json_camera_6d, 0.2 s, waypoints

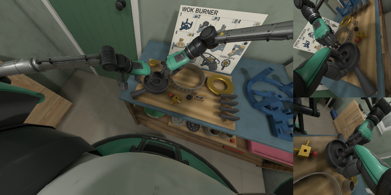R 121 -120 523, -8 30 95, -96 24 -16, 20, tips 15 30 124, 24 64 125, 6 65 125, -10 40 66, -21 39 60. L -11 -87 510, 6 31 95, -95 31 -5, 20, tips 15 -29 124, 24 -64 125, 7 -64 125, -10 -40 66, -22 -39 59. Base. Head 14 57. Camera 510, -2 -46 -89
{"right": {"position": [0.121, -0.120, 0.523], "rotation": [0.277, 0.923, -0.268, -0.957, 0.242, -0.158], "gripper": 0.020, "thumb": [0.015, 0.030, 0.124], "index": [0.024, 0.064, 0.125], "middle": [0.006, 0.065, 0.125], "ring": [-0.010, 0.040, 0.066], "little": [-0.021, 0.039, 0.060]}, "left": {"position": [-0.011, -0.087, 0.510], "rotation": [0.310, 0.896, -0.317, -0.949, 0.312, -0.045], "gripper": 0.020, "thumb": [0.015, -0.029, 0.124], "index": [0.024, -0.064, 0.125], "middle": [0.007, -0.064, 0.125], "ring": [-0.010, -0.040, 0.066], "little": [-0.022, -0.039, 0.059]}, "base": [0.000, 0.000, 0.000], "head": [0.248, 0.999]}

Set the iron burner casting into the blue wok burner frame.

{"right": {"position": [0.122, -0.109, 0.517], "rotation": [0.118, 0.953, -0.280, -0.992, 0.099, -0.082], "gripper": 0.020, "thumb": [0.015, 0.030, 0.124], "index": [0.024, 0.064, 0.125], "middle": [0.006, 0.065, 0.125], "ring": [-0.010, 0.040, 0.065], "little": [-0.021, 0.039, 0.060]}, "left": {"position": [-0.014, -0.093, 0.513], "rotation": [0.212, 0.923, -0.322, -0.974, 0.228, 0.012], "gripper": 0.020, "thumb": [0.015, -0.030, 0.124], "index": [0.024, -0.064, 0.125], "middle": [0.007, -0.064, 0.125], "ring": [-0.010, -0.041, 0.065], "little": [-0.021, -0.039, 0.060]}, "base": [0.000, 0.000, 0.000], "head": [0.248, 0.998]}
